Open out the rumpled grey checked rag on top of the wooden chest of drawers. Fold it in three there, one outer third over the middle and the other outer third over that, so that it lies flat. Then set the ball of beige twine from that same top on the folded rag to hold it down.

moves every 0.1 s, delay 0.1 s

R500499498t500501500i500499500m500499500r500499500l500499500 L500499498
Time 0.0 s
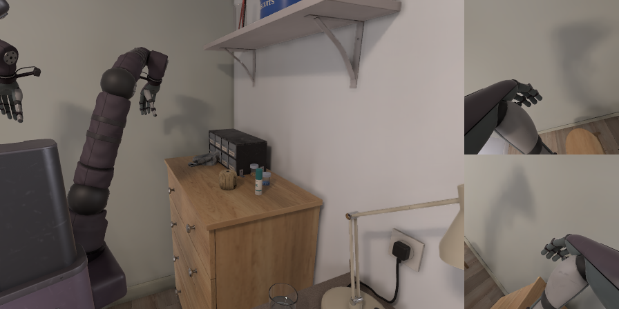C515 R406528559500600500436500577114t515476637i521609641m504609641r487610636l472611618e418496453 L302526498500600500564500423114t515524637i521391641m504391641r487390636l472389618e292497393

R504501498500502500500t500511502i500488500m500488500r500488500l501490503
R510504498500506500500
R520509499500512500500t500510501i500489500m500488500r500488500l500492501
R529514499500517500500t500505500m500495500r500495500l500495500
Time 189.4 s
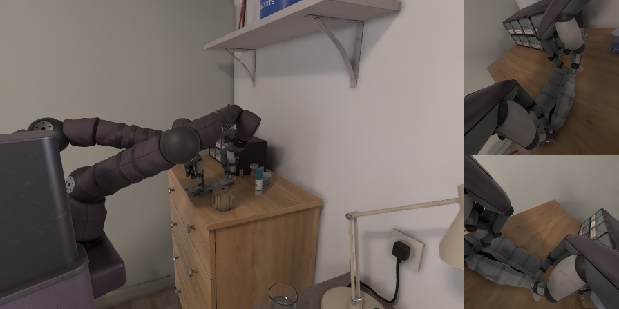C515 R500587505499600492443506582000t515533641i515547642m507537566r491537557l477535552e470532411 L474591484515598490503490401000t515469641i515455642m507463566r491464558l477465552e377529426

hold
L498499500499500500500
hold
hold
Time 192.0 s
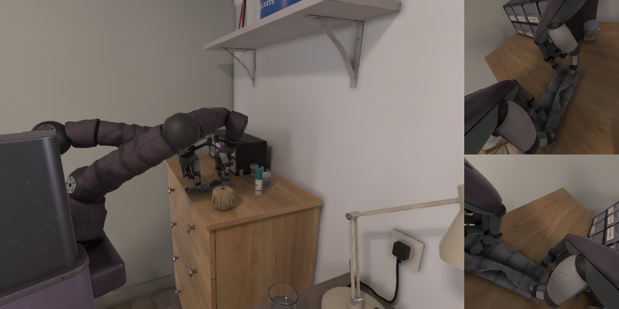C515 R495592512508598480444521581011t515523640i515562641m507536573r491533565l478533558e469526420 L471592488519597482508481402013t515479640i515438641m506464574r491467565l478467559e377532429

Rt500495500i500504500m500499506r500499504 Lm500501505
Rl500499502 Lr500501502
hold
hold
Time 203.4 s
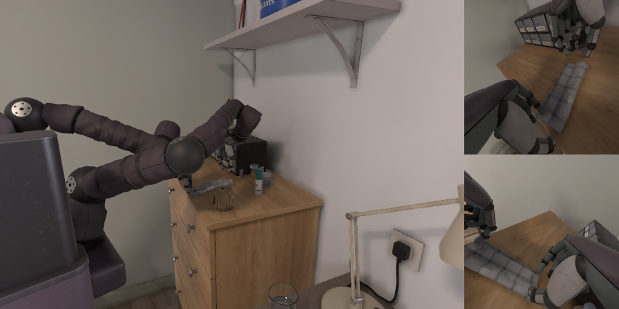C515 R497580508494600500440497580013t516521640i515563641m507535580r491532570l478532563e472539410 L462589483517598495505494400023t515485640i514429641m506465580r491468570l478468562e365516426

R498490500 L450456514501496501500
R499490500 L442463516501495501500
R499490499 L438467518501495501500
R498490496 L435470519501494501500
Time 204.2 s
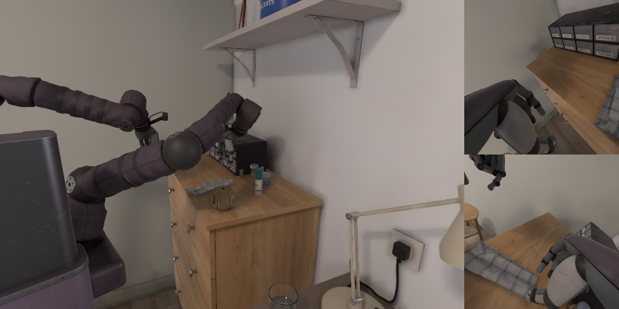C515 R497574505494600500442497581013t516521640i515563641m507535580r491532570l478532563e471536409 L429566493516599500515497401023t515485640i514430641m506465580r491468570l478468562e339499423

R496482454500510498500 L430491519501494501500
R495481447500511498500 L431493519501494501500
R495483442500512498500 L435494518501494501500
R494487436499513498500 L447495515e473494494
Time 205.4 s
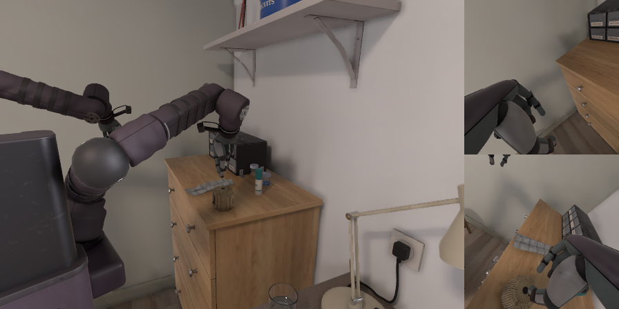C515 R493566457500600500473500596013t516521640i515563641m507535580r491532570l478532563e440533370 L393561504513599503525499403023t515485640i514430641m506465580r491468570l478468562e319492417

hold
hold
Rt499500500
Rt499498500i500503500m500500501
Rt499488502i500515502m499502514r500499507l500499502
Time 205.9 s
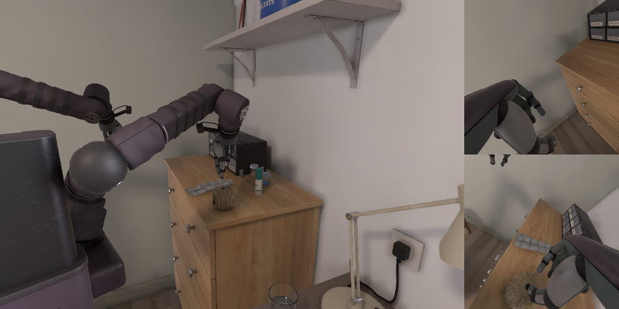C515 R493566455500600500474500597013t515521640i515563641m507535580r491532570l478532563e440534369 L393561504513599503525499403023t515485640i514430641m506465580r491468570l478468562e319492417

Rt500477502i503531502m498518541r499502529l499495520
Rt501466499i505535500m497552555r497535558l495514551
Rt501468496i505526499m499561542r497566557l492555558
Ri503517497m500554518r498564533l495581532
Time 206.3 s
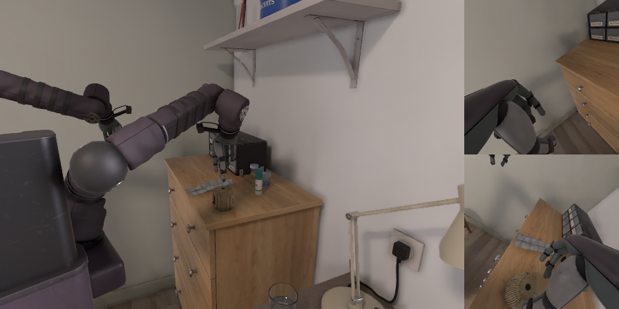C515 R493567455500600500474500597075t515492641i519597642m504567632r489547618l475533602e440534369 L393561504513599503525499403023t515485640i514430641m506465580r491468570l478468562e319492417

Rt500489497m500527503l496564504
Rt500495499i501505499m500514501r500517499l502526494
Rr499513499l502507497
Rm500503500l502504498
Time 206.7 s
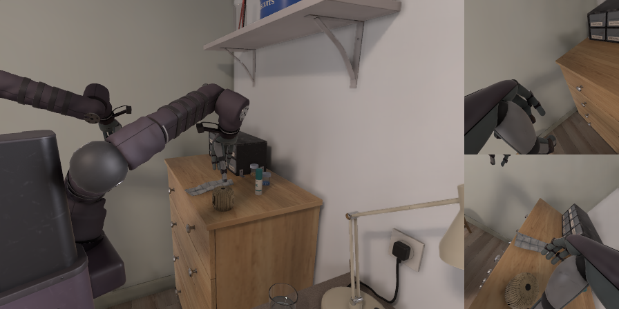C515 R493566455500600500474500597114t515476638i521609640m504607640r488600637l470608620e440534369 L393561504513599503525499403023t515485640i514430641m506465580r491468570l478468562e319492417

R499501500t500505502i500493500m500494500r500493500l501498500
R499510500t499511502i500488500m500488499r500488500l500489501
R500521500i500488500m500488500r500488500l500493501
R500531500i500495500m500495500r500496500l500496499e502518493
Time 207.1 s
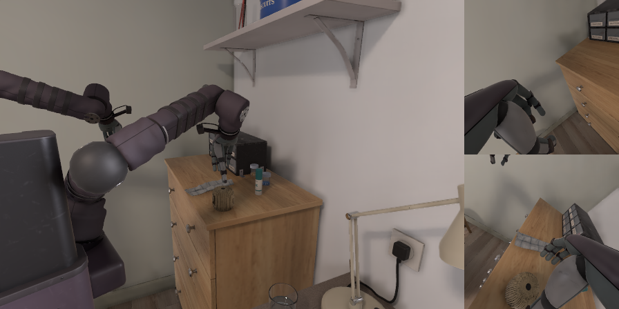C515 R493568455500600500474500597102t515483640i521600640m504601640r487599636l472600621e440534369 L393561504513599503525499403023t515485640i514430641m506465580r491468570l478468562e319492417

R500537500t500505500i500495500m500495500r500497500l500498500e505526492
R500541500t500504501i500498500m500499500l500497500e507533491
R500542500t500509502i500495501m500497500e506531492
R499538500t500502500i500498500m500499500e505532492
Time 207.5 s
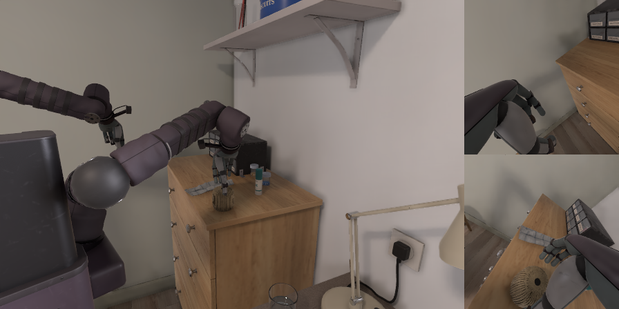C515 R494578455500600500474500597091t515489640i521595640m504595640r487595636l472597621e441541367 L393561504513599503525499403023t515485640i514430641m506465580r491468570l478468562e319492417

R498532500t501507501i500496500m500497500e503525494
R498521501t500497499i500501500m500499500
Rt500497499i500501500
hold
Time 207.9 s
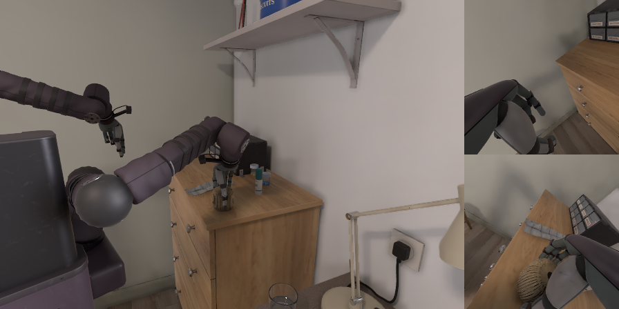C515 R494590455500600500474500597084t515494641i521592641m504593640r487595636l472597621e442549365 L393561504513599503525499403023t515485640i514430641m506465580r491468570l478468562e319492417

hold
hold
Rt500505500i500495500m500495500r500495500l500495500
hold
Rt500505500i500495500m500495500r500495500l500495500
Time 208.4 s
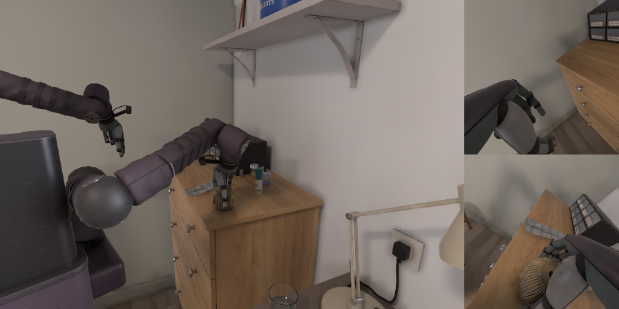C515 R494590455500600500474500597083t515493640i521591641m504591640r487592636l472594621e442550364 L393561504513599503525499403023t515485640i514430641m506465580r491468570l478468562e319492417

Rt500505500i500495500m500495500r500495500l500495500
Rt500505500i500495500m500495500r500495500l500495500
Rt500505500i500495500m500495500r500495500l500495500
Rt500504500i500495500m500495500r500495500l500495500
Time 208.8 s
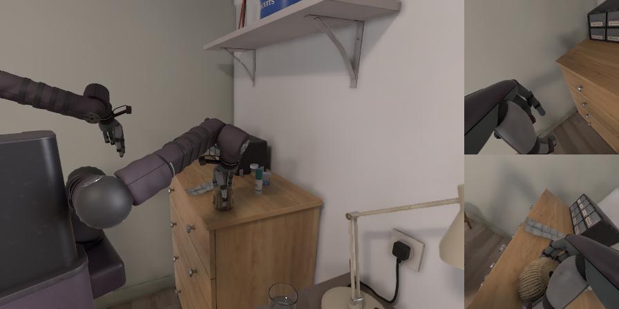C515 R494590455500600500474500597071t515499640i521584641m504585641r487586636l472588621e442550364 L393561504513599503525499403023t515485640i514430641m506465580r491468570l478468562e319492417

Rt500498500i500495500m499500500r500495500l500495500
Rt500498500i500495500r500495500l500495500
Rt500504501i500499500m500499500r500495500l500496500
Rt500512500i500497499m500497499
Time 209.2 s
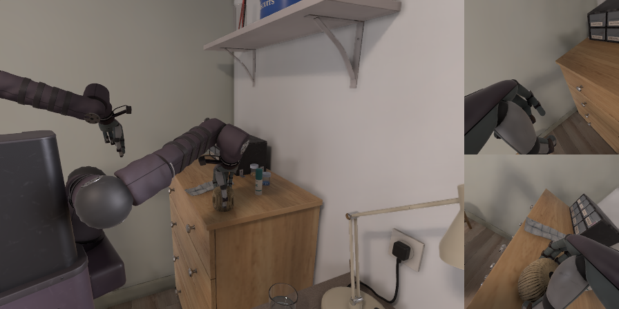C515 R494590456500600500474500597069t515498640i521580641m503584641r488580636l472581621e442550364 L393561504513599503525499403023t515485640i514430641m506465580r491468570l478468562e319492417

Rt501518500i499495499m501495499
Rt501517500i499493499r500498499
Rt500516499i499490499m500493499r500497499l500498500
hold
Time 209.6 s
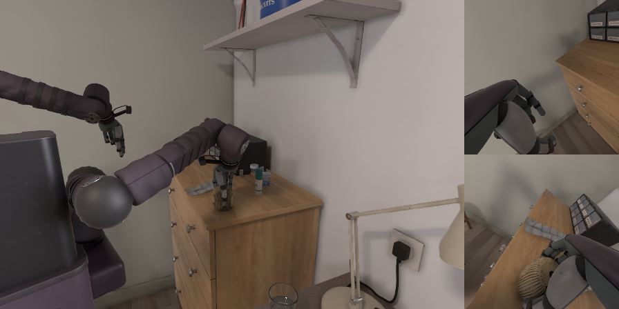C515 R494590455500600500474500597065t516502640i521581641m504583640r487578636l472580621e442550364 L393561504513599503525499403023t515485640i514430641m506465580r491468570l478468562e319492417

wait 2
R499489500
R498478501e497480504
R496466509e495462510
R493461519e494447517
